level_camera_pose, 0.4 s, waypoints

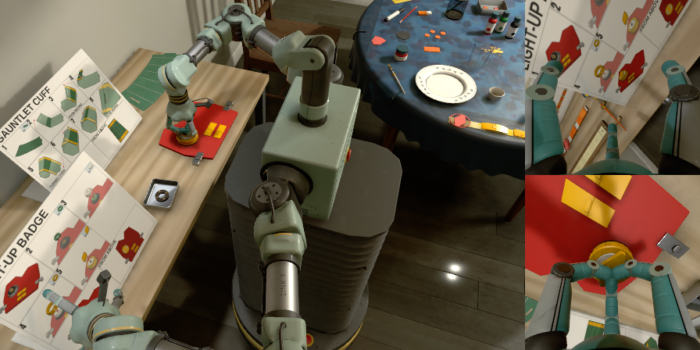R -270 1037 1005, 0 100 0, -34 0 -94, 0, tips 0 -9 129, 8 3 129, -7 2 129. L -394 890 337, -61 66 44, 73 24 64, 142, tips 0 82 147, 71 -41 147, -71 -41 147. Base. Camera 1876, -1 78 62, 100 1 0
R433759501500600500466500406000t500500500i500500500m500500500 L401723334439566544573524564142t500500500i500500500m500500500 B500500500

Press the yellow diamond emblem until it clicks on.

R433756502500600500466500406000t500497502i499501501m501501501
